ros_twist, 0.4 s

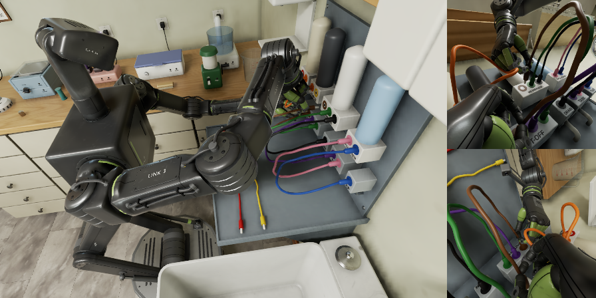R 594 5 223, 59 -32 -74, -1 92 -40, 0, tips 18 36 106, 19 52 108, 6 45 63, -11 43 56, -22 42 51. L 626 83 135, 69 -68 -24, 1 34 -94, 0, tips 18 -37 106, 19 -51 108, 7 -45 63, -10 -43 56, -22 -42 51. Base. Camera 328 -544 676, 2 70 -72, 99 -12 -9

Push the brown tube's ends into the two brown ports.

right_twist: {linear: {x: 0.010, y: 0.004, z: 0.002}, angular: {x: 0.00, y: 0.00, z: 0.00}}
right_gripper: {position: 0.000}
right_thumb: {thumb_x: 0.000, thumb_y: 0.000, thumb_z: 0.000}
right_index: {index_x: 0.000, index_y: 0.000, index_z: 0.000}
right_middle: {middle_x: 0.000, middle_y: 0.000, middle_z: 0.000}
right_ring: {ring_x: 0.000, ring_y: 0.000, ring_z: 0.000}
right_little: {little_x: 0.000, little_y: 0.000, little_z: 0.000}
left_twist: {linear: {x: -0.001, y: -0.001, z: 0.002}, angular: {x: 0.00, y: 0.00, z: 0.00}}
left_gripper: {position: 0.000}
left_thumb: {thumb_x: 0.000, thumb_y: 0.000, thumb_z: 0.000}
left_index: {index_x: 0.000, index_y: 0.000, index_z: 0.000}
left_middle: {middle_x: 0.000, middle_y: 0.000, middle_z: 0.000}
left_ring: {ring_x: 0.000, ring_y: 0.000, ring_z: 0.000}
left_little: {little_x: 0.000, little_y: 0.000, little_z: 0.000}
cmd_vel: {linear: {x: -0.001, y: 0.000}, angular: {z: 0.001}}
